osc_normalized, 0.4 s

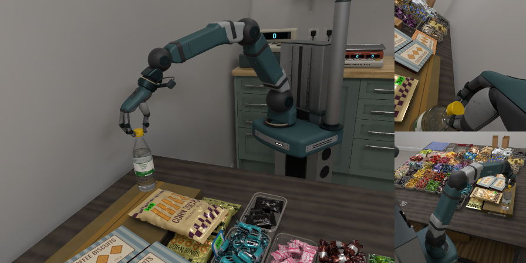R 703 39 260, 0 0 -100, 100 4 0, 23, tips 15 25 124, 21 63 125, 5 63 125. Camera 947 924 601, -43 -82 -37, -87 49 -8

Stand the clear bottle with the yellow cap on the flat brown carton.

[0.004, 0.001, -0.032, 0.000, 0.000, 0.000, 0.83, 0.000, 0.000, 0.000, 0.000, 0.000, 0.000, 0.000, 0.000, 0.000]
